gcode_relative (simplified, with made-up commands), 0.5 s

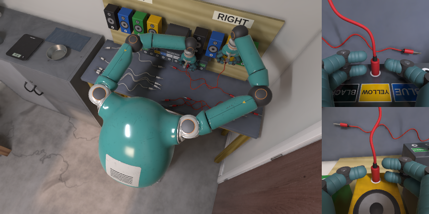R 526 -305 1106, 12 0 -99, 0 100 0, 23, tips 0 -21 130, 12 17 130, -12 20 131. L 527 -98 967, 14 -1 -99, 8 100 0, 24, tips 0 22 130, 12 -20 130, -12 -20 130. Base. Camera -293 -224 1978, 43 16 -89, 36 -93 1

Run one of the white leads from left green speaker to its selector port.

T1 G91 G1 X-23.0 Y7.5 Z19.5 A0.0 B0.0 C0.0 S26.7
T1 M100 (thumb) 0.0 1.9 -0.7
T1 M100 (index) 0.0 -1.1 -0.2
T1 M100 (middle) 0.0 -1.7 0.3
T2 G91 G1 X-21.5 Y28.6 Z22.8 A0.0 B0.0 C0.0 S26.9
T2 M100 (thumb) 0.0 -1.6 -0.5
T2 M100 (index) 0.0 1.5 0.5
T2 M100 (middle) 0.0 1.9 1.2
